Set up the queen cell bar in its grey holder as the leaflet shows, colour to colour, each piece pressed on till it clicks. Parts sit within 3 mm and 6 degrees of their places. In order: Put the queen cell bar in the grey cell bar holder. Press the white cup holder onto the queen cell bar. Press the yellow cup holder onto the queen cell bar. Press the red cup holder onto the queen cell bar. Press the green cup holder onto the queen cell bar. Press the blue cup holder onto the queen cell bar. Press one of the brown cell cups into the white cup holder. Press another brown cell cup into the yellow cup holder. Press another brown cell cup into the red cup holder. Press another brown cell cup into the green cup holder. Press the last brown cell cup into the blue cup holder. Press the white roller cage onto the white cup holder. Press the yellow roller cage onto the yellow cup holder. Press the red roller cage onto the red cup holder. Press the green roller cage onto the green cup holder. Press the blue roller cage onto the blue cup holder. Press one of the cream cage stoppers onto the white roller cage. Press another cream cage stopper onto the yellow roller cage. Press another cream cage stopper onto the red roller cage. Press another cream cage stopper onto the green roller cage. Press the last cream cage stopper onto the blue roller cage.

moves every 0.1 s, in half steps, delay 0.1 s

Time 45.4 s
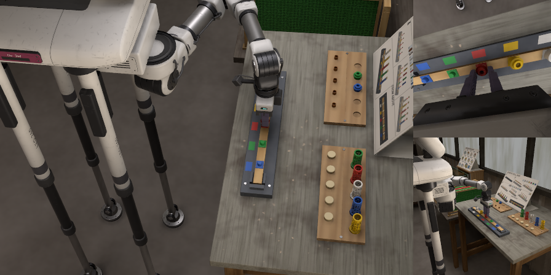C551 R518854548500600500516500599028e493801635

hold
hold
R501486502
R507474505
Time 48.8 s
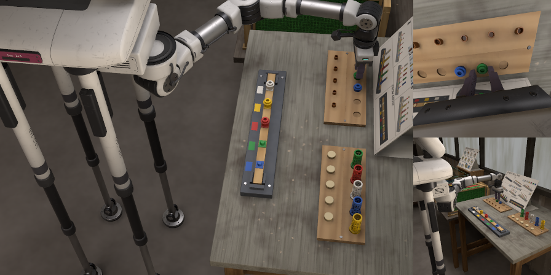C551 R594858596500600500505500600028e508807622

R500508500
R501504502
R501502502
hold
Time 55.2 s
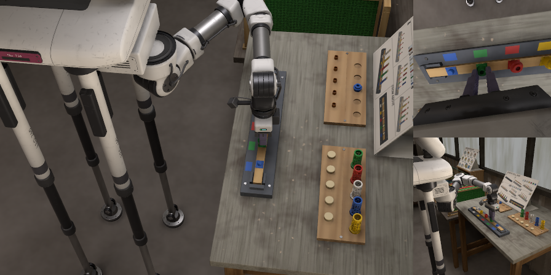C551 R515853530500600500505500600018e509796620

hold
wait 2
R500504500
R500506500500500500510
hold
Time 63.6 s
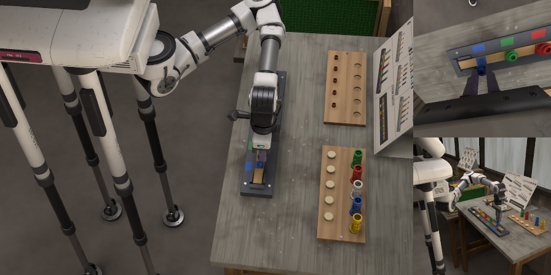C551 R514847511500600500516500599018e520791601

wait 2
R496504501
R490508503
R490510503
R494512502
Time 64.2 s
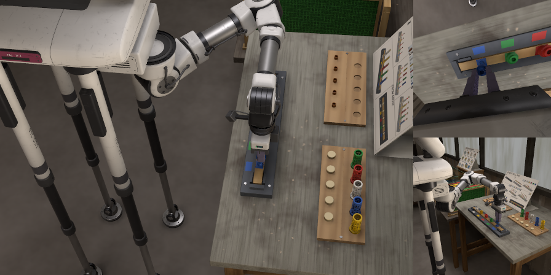C551 R513848511500600500516500599018e520791601

R496512501
R498512501
R500512500
R500512500
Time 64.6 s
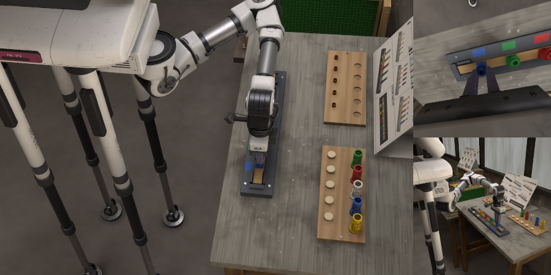C551 R512851511500600500516500599018e521792601

R500512500
R500514500
R500516500
R500518500
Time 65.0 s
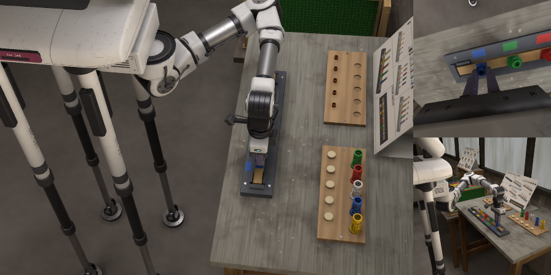C551 R512853511500600500516500599018e521793601

R500522500
R500522500
R500518500
hold
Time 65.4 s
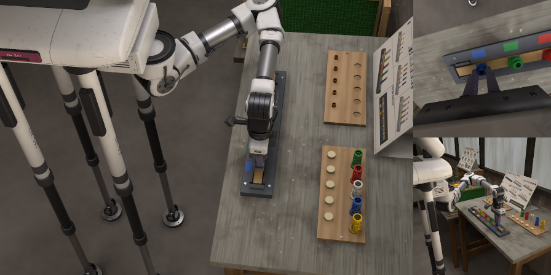C551 R512854511501600500516500599018e521794601

hold
R500508500
R500500500
R500496500
R500492500
hold
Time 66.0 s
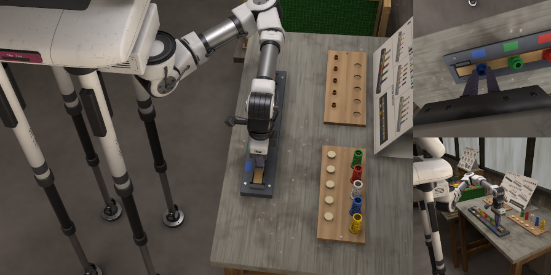C551 R512853511500600500516500599018e521793601

hold
hold
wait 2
R500504500
R500506500500500500510
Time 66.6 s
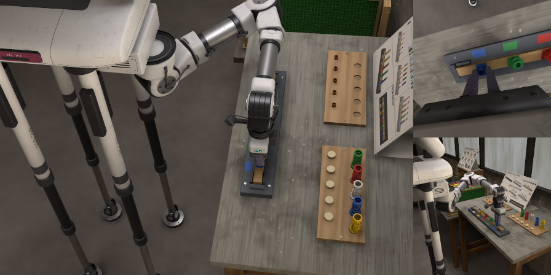C551 R512853511500600500516500599018e521793601

R500506500500500500509
hold
hold
R500500500
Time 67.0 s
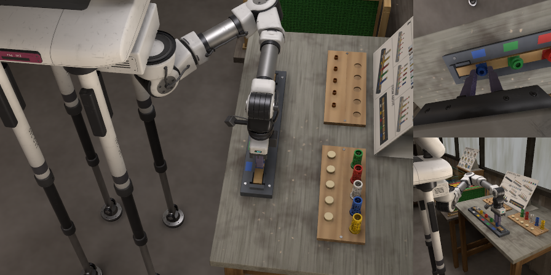C551 R512854511500600500516500599028e521794601

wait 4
R502486503
R506474511
R520472532
R536478556
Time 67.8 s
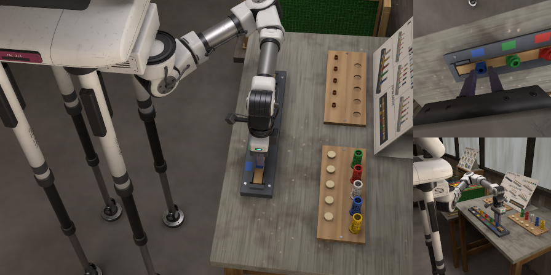C551 R513850513500600500516500599027e519792605

R548484577500498500500
R555492589500498500497
R558496594500496500500
R560498596
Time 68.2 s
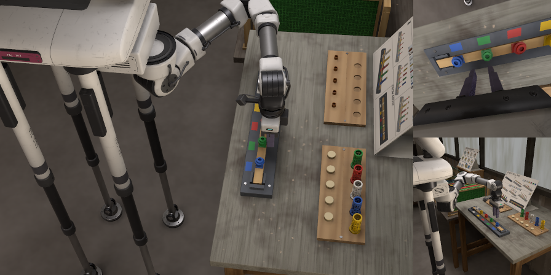C551 R524847529500600499515501599027e508795621

R560500596502494499500
R560500596502494499500
R560500596502494499500
R558500594500494500500
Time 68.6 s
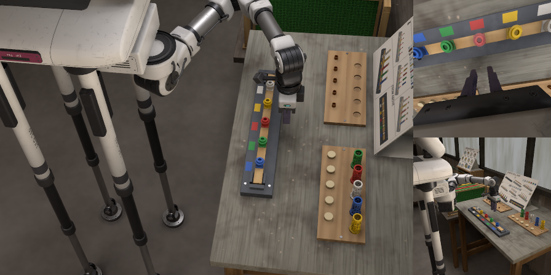C551 R535847547500600500512500599024e499798630

R558502594500494500500
R560502596502494499500
R561500594502494499500
R560500593502494499500
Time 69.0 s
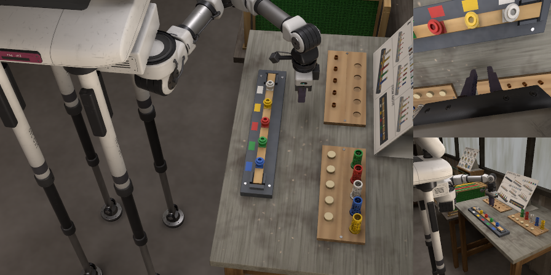C551 R547847567500600499507501600024e491801636

R558500594503494500500
R558502594503494500500
R560502596502492499500
R560502596
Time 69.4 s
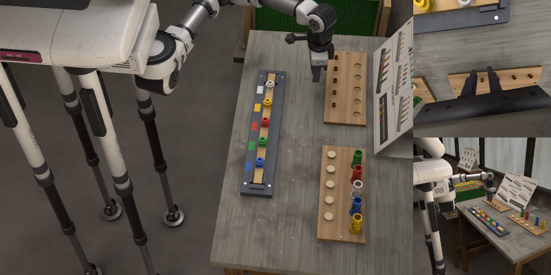C551 R560847587500600500503500600024e488801638

R558504594500494500500
R559510591500494500500
R557522585502494499500
R549530576502494499500
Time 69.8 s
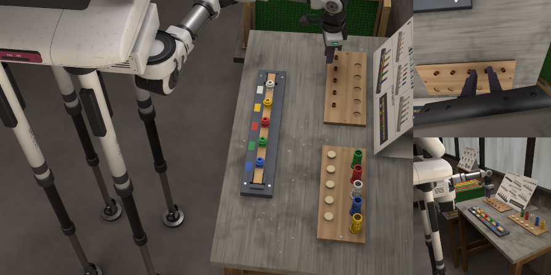C551 R573848606499600500499500600024e489802638

R532534551
R517530525500498497500
R508520507
R504510502
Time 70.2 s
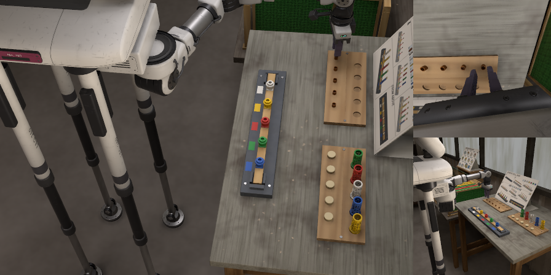C551 R580855618500600500496500600024e492806636

hold
hold
hold
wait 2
R500510500
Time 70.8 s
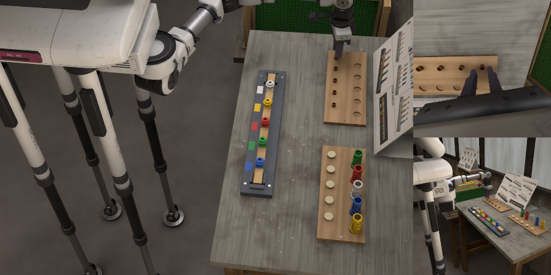C551 R580856618500600500496500600024e492806636

R500522500
R501524502
R503520500
R502514499
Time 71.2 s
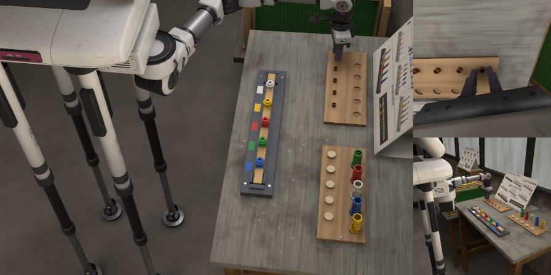C551 R581859618500600500496500600024e492808636

R500510500
hold
hold
R499500498500500500476
hold
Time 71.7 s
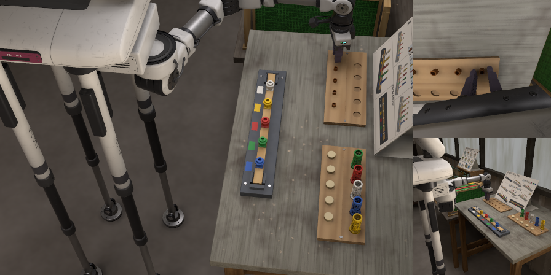C551 R581861618500600500496500600024e492809636

hold
hold
hold
hold
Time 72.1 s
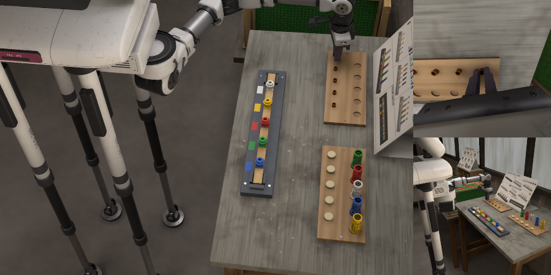C551 R580861618500600500496500600011e492809636

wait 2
R500484500
R497466500
R485440491
R470426481
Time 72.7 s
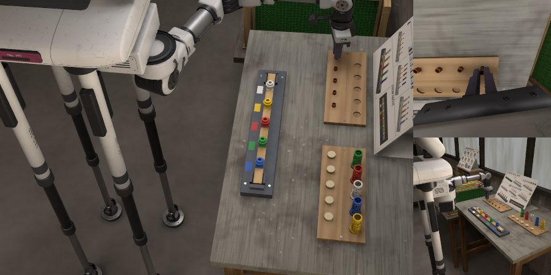C551 R580857618500600500496500600011e492807636

R446430466
R426446454e453482524
R412466447
R407480443
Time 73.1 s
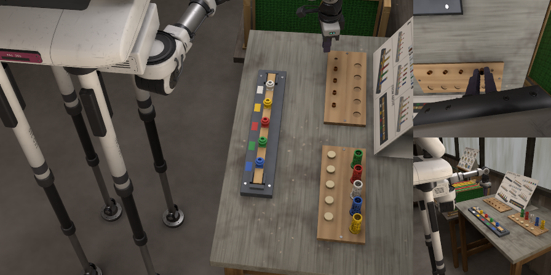C551 R568843610501600500496500600011e485801640

R406490442
R405498440
R405502440
R405504440
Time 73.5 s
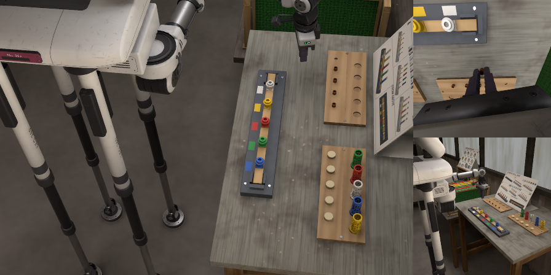C551 R548842598501600501496499600011e473800645

R410504443
R417508449
R439512461
R463514476
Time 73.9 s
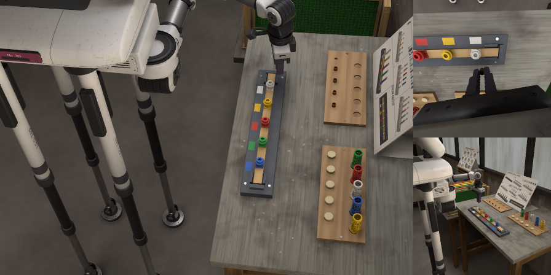C551 R529843587501600501496499600011e465800648

R481510489
R492506496
R499502498
hold
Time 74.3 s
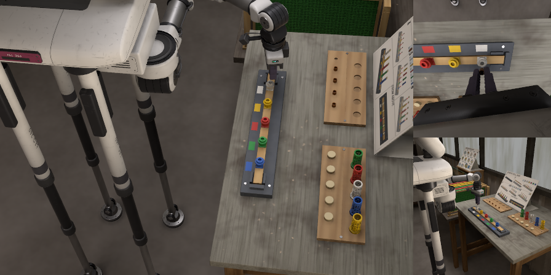C551 R526845585500600500496500600011e463801648

hold
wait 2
R496504501
R491508502
R491512502
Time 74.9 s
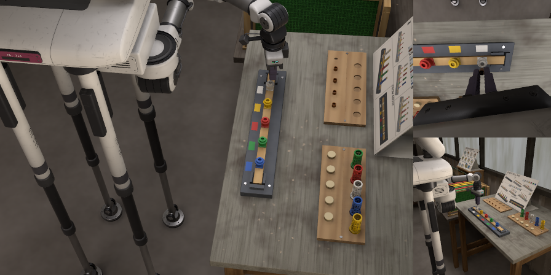C551 R525845585500600500496500600011e463801648

R493514501
R496514501
R498514501
R501514502
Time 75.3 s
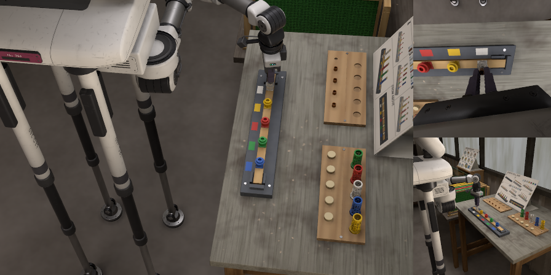C551 R524848585500600500496500600011e461803649

R500514500
R500512500
R500512500
R500514500
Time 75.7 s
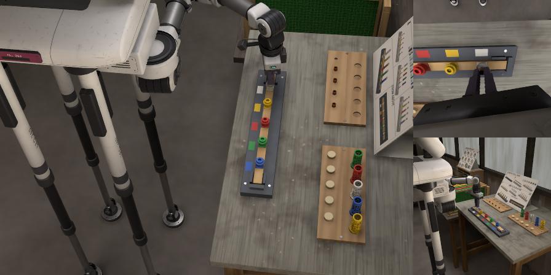C551 R524851586500600500496500600011e461804649

R500518500
hold
hold
hold
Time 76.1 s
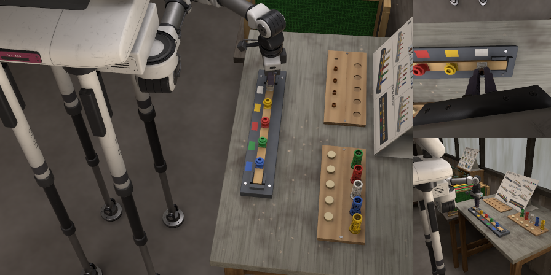C551 R524851586501600500495500600011e461804649

R500506500
R500500500
R500496500
R500492500
hold
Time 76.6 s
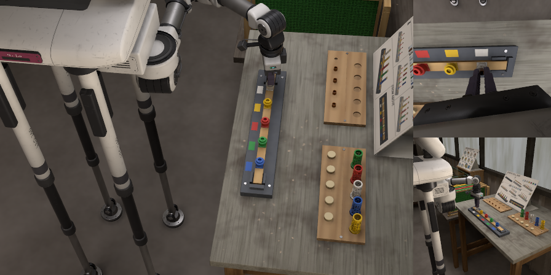C551 R524851586500600500496500600011e461804649

hold
hold
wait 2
R500504500
R500508500500500500513
